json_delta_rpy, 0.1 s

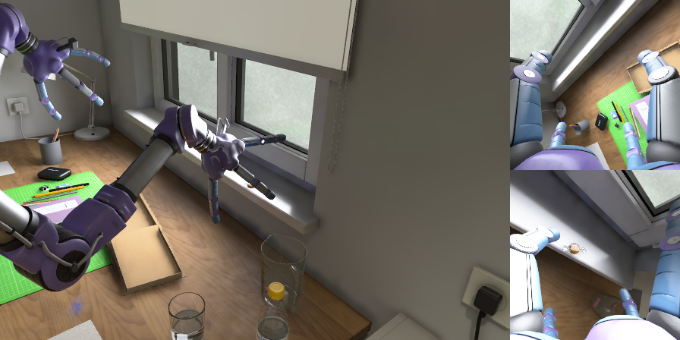R 744 -363 47, 59 -42 -70, -53 -84 6, 167, tips 0 -94 179, 146 0 158, 0 93 179, -145 0 157. L 659 208 237, 68 -7 -73, -24 -96 -14, 195, tips 0 110 179, 110 0 179, 0 -110 179, -110 0 179. Camera -98 -832 523, 80 44 -42, 50 -87 4

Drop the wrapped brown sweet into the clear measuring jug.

{"right": {"position": {"x": 1.8, "y": 1.5, "z": 0.3}, "rotation": {"roll": -0.6, "pitch": 1.4, "yaw": 1.9}, "grip": 0.78, "thumb": {"thumb_x": 0.0, "thumb_y": 3.5, "thumb_z": 0.1}, "middle": {"middle_x": 0.0, "middle_y": -3.8, "middle_z": 0.0}}}
